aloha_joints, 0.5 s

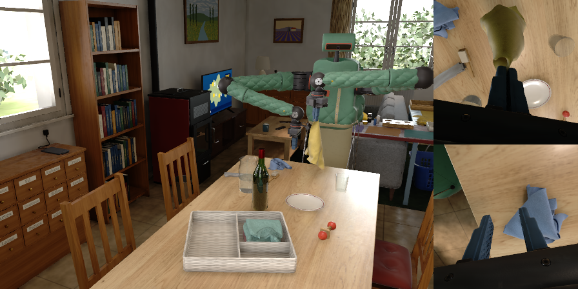R joints 92 49 -111 136 76 -75 -1, 513 -146 132, 0 0 -100, 100 0 0, 36. L joints 104 30 -96 110 101 -86 -131, 683 -5 357, 0 0 -100, 50 86 0, 2. Torso joints 702. Base. Camera 2655 320 811, -87 -40 -30, -42 91 0
[1.813, 0.522, -1.680, 1.928, 1.762, -1.509, -2.280, 0.02, 1.601, 0.848, -1.941, 2.368, 1.319, -1.313, -0.019, 0.32, 0.702, 0.000, 0.000, 0.000]

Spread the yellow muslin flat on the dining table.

[1.813, 0.522, -1.680, 1.928, 1.762, -1.509, -2.280, 0.00, 1.601, 0.848, -1.941, 2.368, 1.319, -1.313, -0.019, 0.32, 0.702, 0.000, 0.000, 0.000]
